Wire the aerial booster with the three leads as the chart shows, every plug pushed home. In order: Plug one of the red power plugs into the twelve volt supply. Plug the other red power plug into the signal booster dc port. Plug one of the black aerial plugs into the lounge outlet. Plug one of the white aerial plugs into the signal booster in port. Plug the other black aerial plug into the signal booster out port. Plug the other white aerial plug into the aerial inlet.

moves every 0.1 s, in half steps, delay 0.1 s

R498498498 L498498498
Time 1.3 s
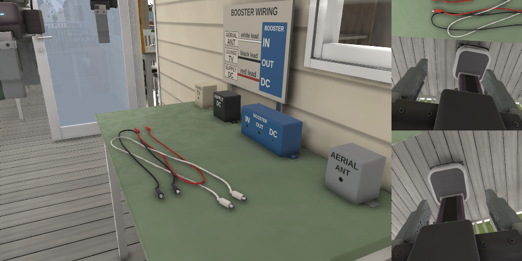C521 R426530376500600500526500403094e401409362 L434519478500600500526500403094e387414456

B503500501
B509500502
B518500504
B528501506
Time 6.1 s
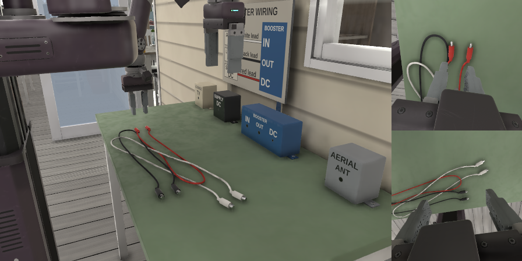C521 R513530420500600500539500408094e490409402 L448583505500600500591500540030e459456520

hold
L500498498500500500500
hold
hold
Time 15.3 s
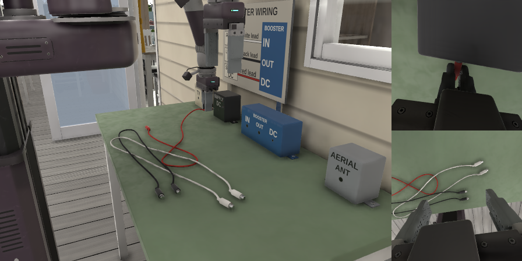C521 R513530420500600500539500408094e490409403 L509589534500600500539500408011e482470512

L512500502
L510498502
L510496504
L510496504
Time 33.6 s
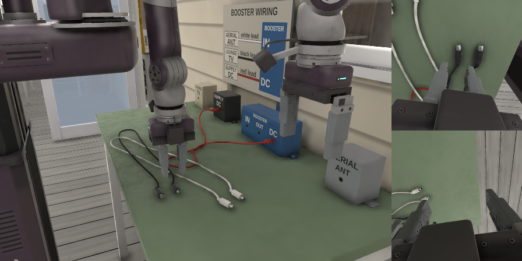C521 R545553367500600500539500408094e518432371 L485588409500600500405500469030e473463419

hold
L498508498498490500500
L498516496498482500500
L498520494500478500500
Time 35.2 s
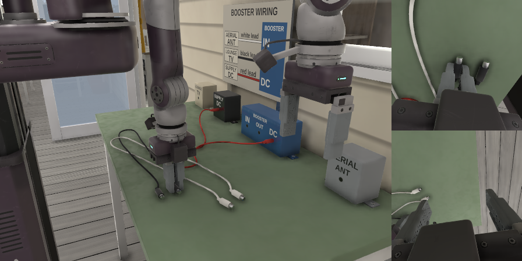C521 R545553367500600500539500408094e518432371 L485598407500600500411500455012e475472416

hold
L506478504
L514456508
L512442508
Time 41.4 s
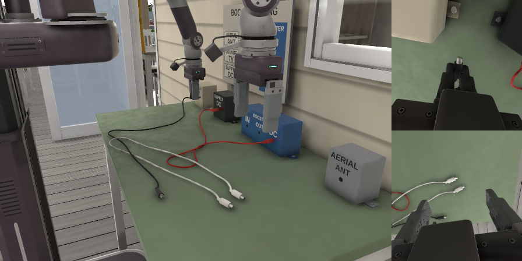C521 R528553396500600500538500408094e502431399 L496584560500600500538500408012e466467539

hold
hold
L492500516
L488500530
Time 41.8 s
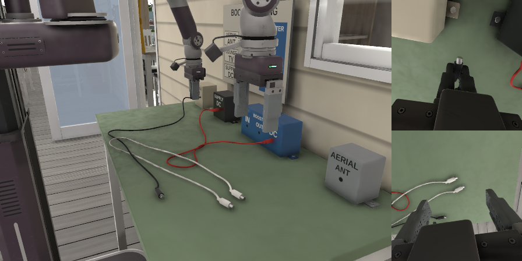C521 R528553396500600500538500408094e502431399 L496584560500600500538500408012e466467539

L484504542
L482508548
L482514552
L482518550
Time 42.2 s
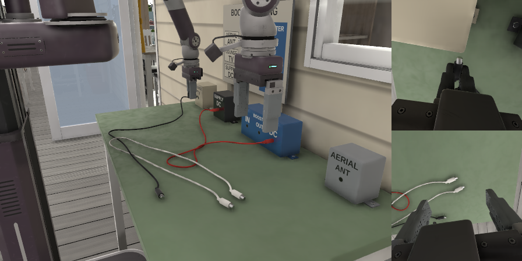C521 R528553396500600500538500408094e502431399 L493585569500600499538499408012e463469543

R498498500 L486520542502500500500
L492518536
L500512526
L508506518
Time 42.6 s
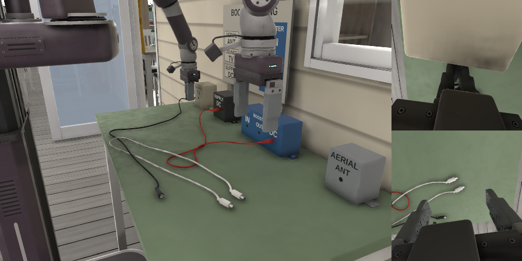C521 R528553396500600500538500408094e502431399 L491590578500600500538500408012e461475548

L510502510
L512498506
L510498504
L510498504
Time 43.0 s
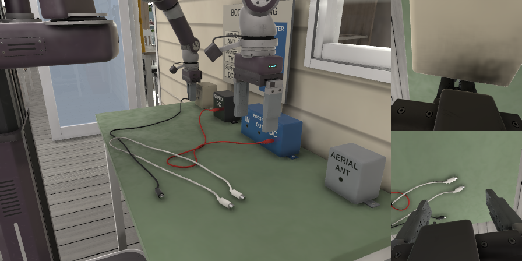C521 R528553396500600500538500408094e502431399 L493590580500600500538500408012e461479549

L510498504
L512498504
hold
hold
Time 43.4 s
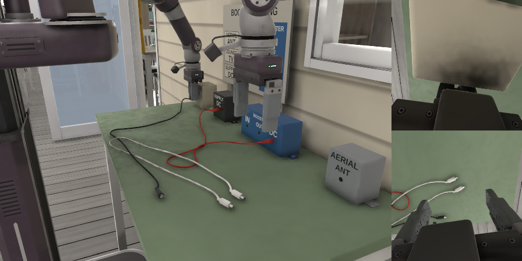C521 R528553396500600500538500408094e502431399 L495590581499600500539500408012e461480549

hold
L508498504
L510498506
L512498506
L516500506
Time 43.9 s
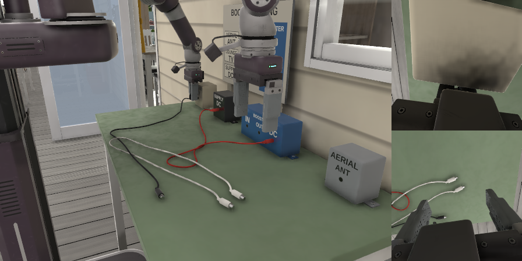C521 R528553396500600500538500408094e502431399 L495590581499600499538500408012e462481549

L518500508
L518500508
L514500506
hold
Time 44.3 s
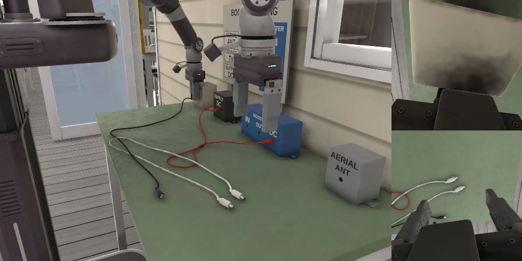C521 R527553396500600500538500408094e502431399 L496590581499600499539500408012e462482549

hold
hold
L506500502502500498500
L500498498500500500518
hold
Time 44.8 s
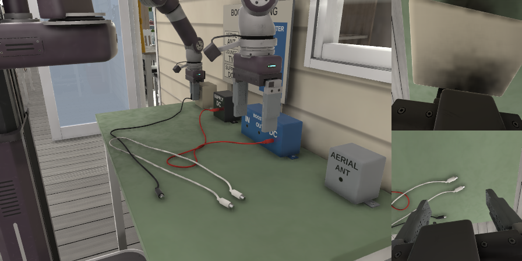C521 R527553396500600500538500408094e502431399 L496590581498600499539500408012e462482549

L498500498
hold
hold
hold
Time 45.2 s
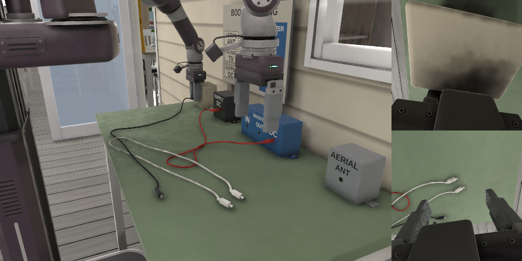C521 R528553396500600500538500408094e502431399 L497590581498600499539500408030e462482549

hold
hold
R496512500500514500487e502512502 L484476494
R492528502500530500474e508524502 L468452486
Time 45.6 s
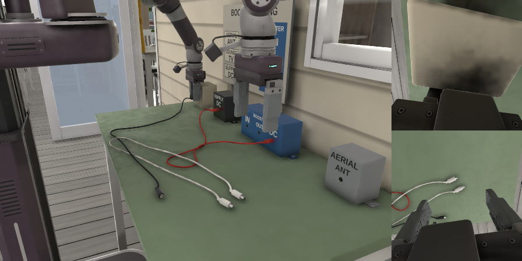C521 R528553396500600500538500408094e502431399 L496590581498600499539500408030e462482549

R486540502500542500500e514534500 L452434480
R486546504500548500487 L440428478
R486554504500554498500 L426426474
R486556506500558498487 L416426472500500500500
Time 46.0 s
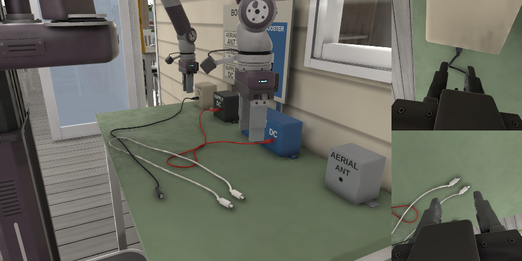C521 R526561397500600500511500401055e504438399 L488578578499600500539500408030e458465548

R484556506500558500500 L414428472
R484556504500558500488 L416432472
R484556504500558500500 L424438474498502502500
R486554506500556498500 L432446476
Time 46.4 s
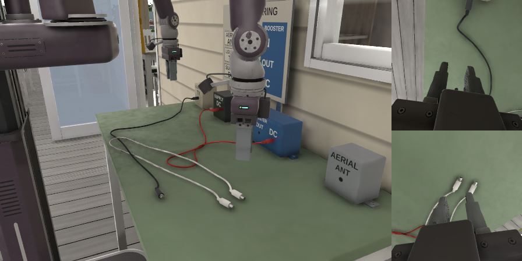C521 R523574398499600500469500405030e509448399 L471564572500600501538500408030e448445546

R486548506500550498500 L446458482
R488542504500544498500 L460468488500500500500
R492534502500536500500 L476482492
R492526502500528500500
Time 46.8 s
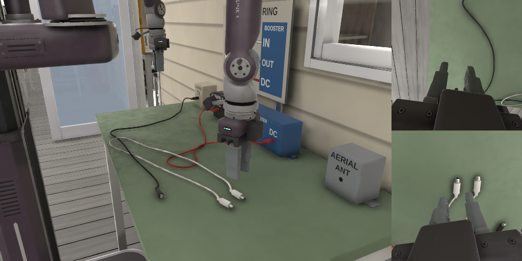C521 R521585399500600500436500423030e512458399 L460554568500600501538500407030e440435543

R496512502500516498500
R498502500
hold
hold
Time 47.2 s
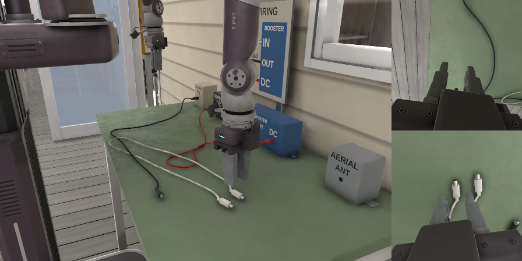C521 R520588399500600500426500433030e511462400 L459554568500600500538500407030e440434542

hold
hold
R500508500500508500500
R500518502500516500500
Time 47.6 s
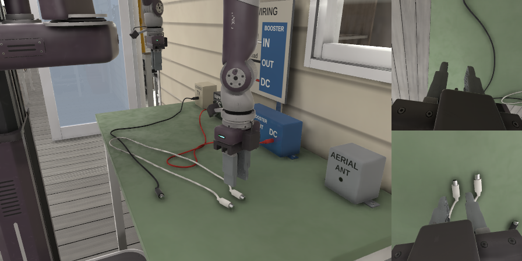C521 R520588399500600500426500433030e511462399 L459554568500600500538500407030e440434542

R500522502502518500500
R500518500502514500500
R500512500500508500500
R498510500
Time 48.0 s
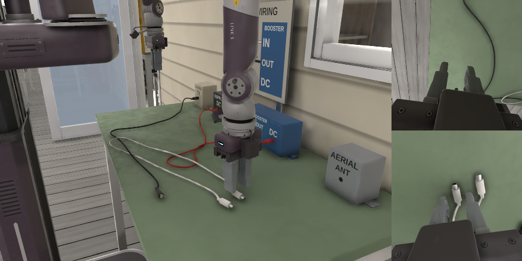C521 R520593400500600500419500442030e510466400 L459554568500600500538500407030e440434542

R500512500
R498516500
R498514500
R498508500
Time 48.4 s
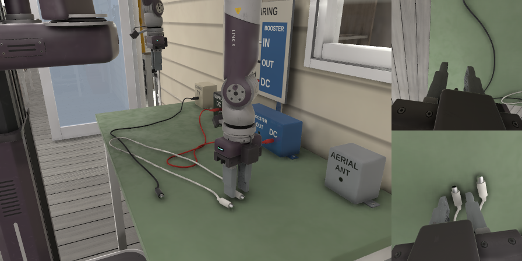C521 R520596400499600500418500442030e511469400 L459554568500600500538500407030e440434542

hold
R498500498
hold
hold
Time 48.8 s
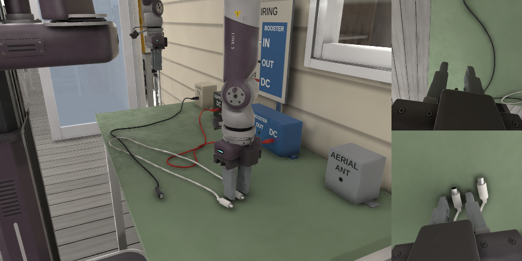C521 R520597400500600500418500442030e511470400 L459554568500600500538500407030e440434542

hold
R498502500
R498506500
R498506500
R498506500
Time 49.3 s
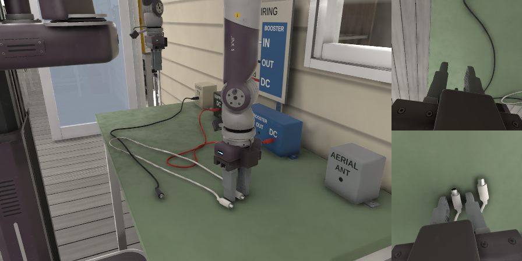C521 R520598400500600500418500442030e511471400 L459554568500600500538500407030e440434542

R498508500
R498498500
hold
hold
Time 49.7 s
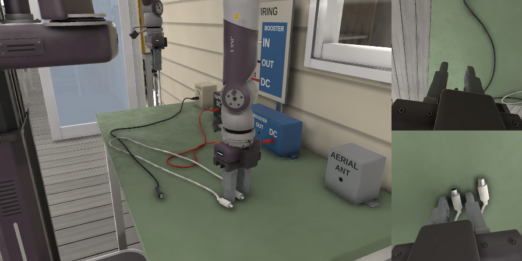C521 R520598400500600500418500442030e511472400 L458554568500600500538500407030e440434542

hold
hold
hold
R496496500500502500500
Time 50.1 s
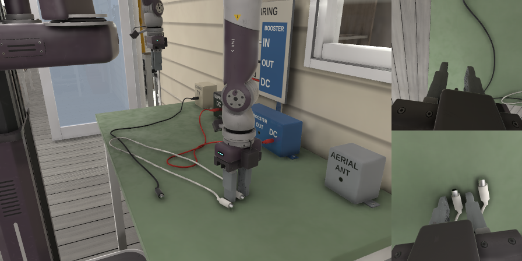C521 R520598400500600500418500442030e511472400 L459554568500600500538500407030e440434542

R494494502500502500485
hold
hold
hold
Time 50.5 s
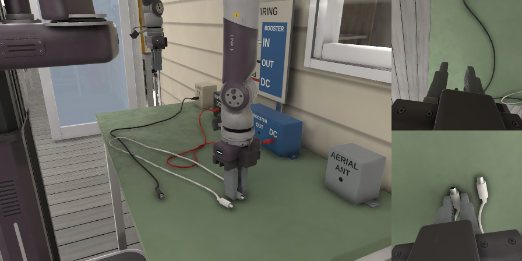C521 R520598400500600500418500443015e511471400 L459554568500600500538500407030e440434542

R498500500500500498485
hold
hold
hold
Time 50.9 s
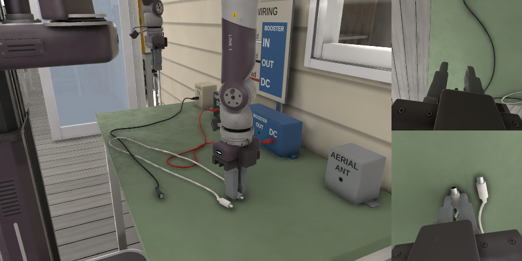C521 R520598400500600500418500443012e510471400 L459554568500600500538500407030e440434542

hold
hold
R500470506500498500500
R502442518500490500500
R508428540500474500500
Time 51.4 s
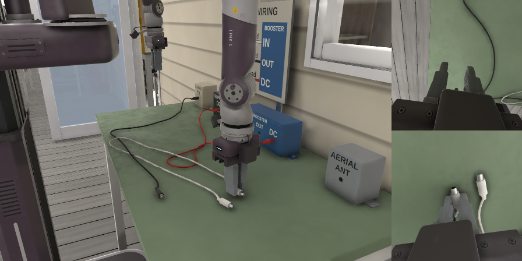C521 R520594401501600500419500442012e510469401 L459554568500600500538500407030e440434542

R510432566502456502500
R514454592500444502500
R518480608500442502500
R522494616500440500500
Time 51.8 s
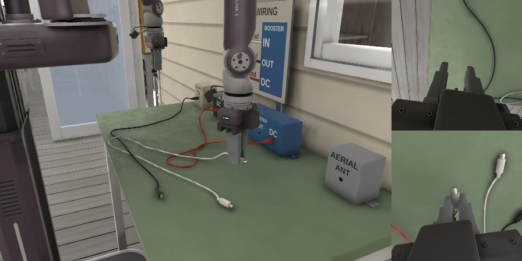C521 R522583416500600500442500419012e512456412 L459554568500600500538500407030e440434542

R524496618500440500500
R520498618502440500500
R518498618502440500500
R520500618502440500500
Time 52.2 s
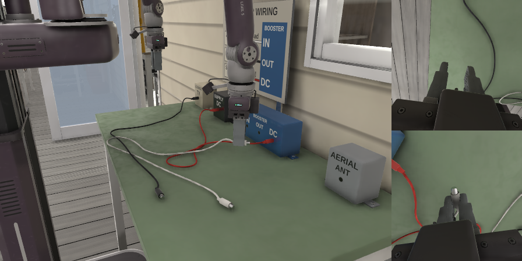C521 R526582441500600500481499402012e510457432 L459554568500600500538500407030e440434542

R520500616502442500500
R518498606502446500500
R516498592502452500500
R512498574502462500500
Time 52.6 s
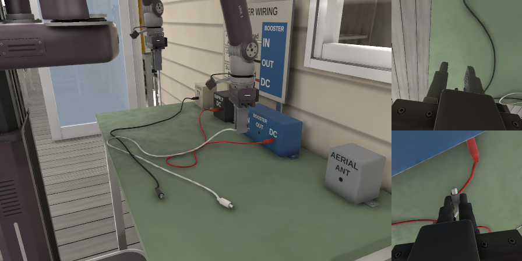C521 R530582464499600499521500402012e506461447 L459554568500600500538500407030e440434542

R508498556502472500500
R506498532502484498500
hold
hold
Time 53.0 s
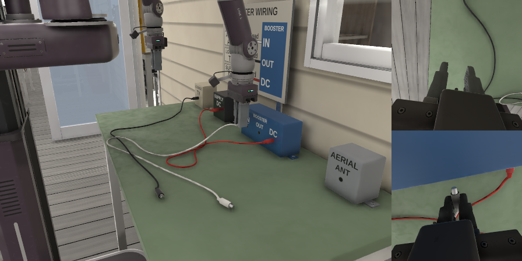C521 R532583474500600500538500407012e504465453 L459554568500600500538500407030e440434542

hold
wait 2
R500498496
hold
hold
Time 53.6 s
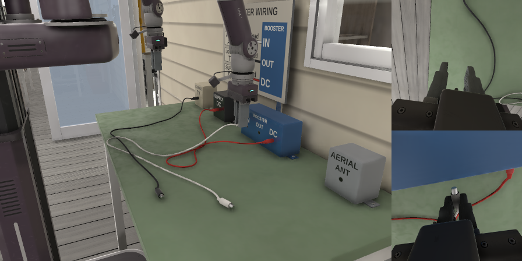C521 R532583474500600500538500407012e504465453 L459554568500600500538500407030e440434542

hold
R496506510
R492514522
R488518532500498500500
R490518534
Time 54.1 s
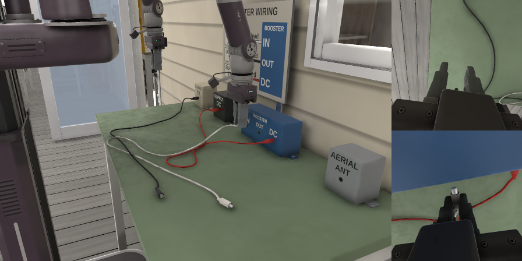C521 R531584476500600500538500407012e503467454 L459554568500600500538500407030e440434542

R492518534
R496516530
R502510522
R508504514
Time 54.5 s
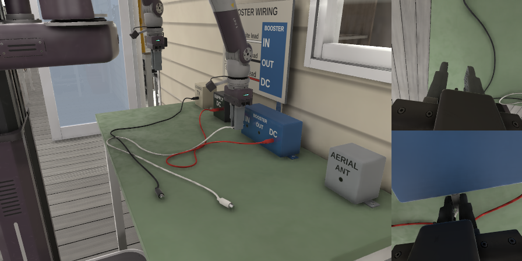C521 R530588484500600500538500408012e501472459 L459554568500600500538500407030e440434542

R510500508
R512498504
R510500500
R510500502
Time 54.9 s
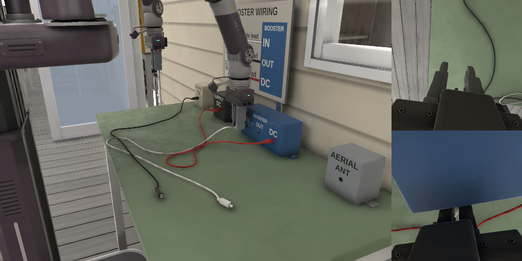C521 R532589486500600500538500408012e501475459 L459554568500600500538500407030e440434542

R510498502
R510496502
R510496502
hold
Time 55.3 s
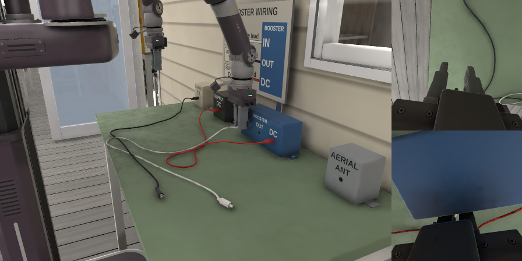C521 R533589487499600500539500408012e502477459 L458554568500600500538500407030e440434542

hold
hold
hold
R510498502
R512498502
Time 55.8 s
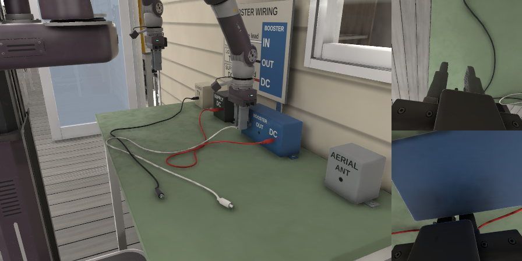C521 R533589487499600500539500408012e502477459 L458554568500600500538500407030e440434542

R514498504
R518498504
R520498506
R520498506
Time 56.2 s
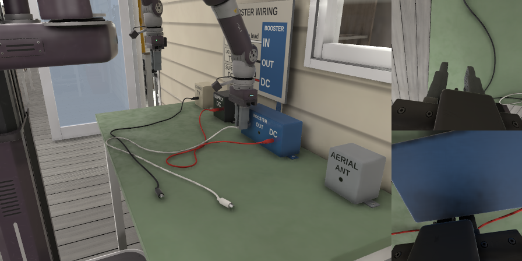C521 R534589487498600500539500408012e502478459 L458554568500600500538500407030e440434542

hold
hold
hold
R506498500500500498500
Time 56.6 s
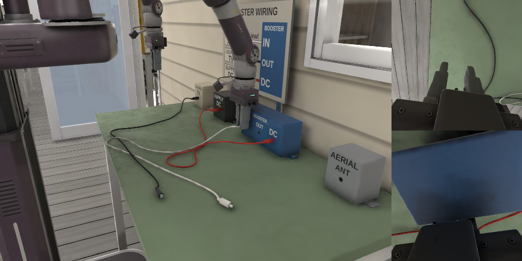C521 R535589488498600499539500408012e502479459 L458554568500600500538500407030e440434542

R500498498500500500518
R498498496
R496500496
hold
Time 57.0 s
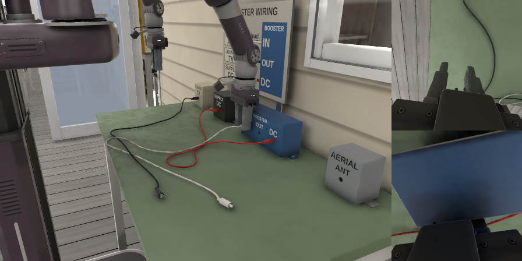C521 R535589488498600499539500408030e502478459 L459554568500600500538500407030e440434542

hold
hold
hold
hold
